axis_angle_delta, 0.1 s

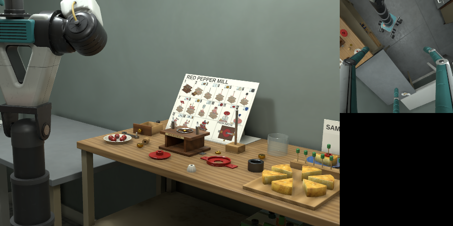R 247 329 591, 4 0 -100, 3 100 0, 175, tips 0 -96 200, 83 48 200, -83 48 200. Base. Camera -1251 -803 566, 94 25 -21, 26 -96 1

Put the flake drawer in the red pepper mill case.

position: 3.0 -3.7 -3.2; rotation: -0.01 0.01 -1.00 8.0
base: 0.0 0.0 0.0
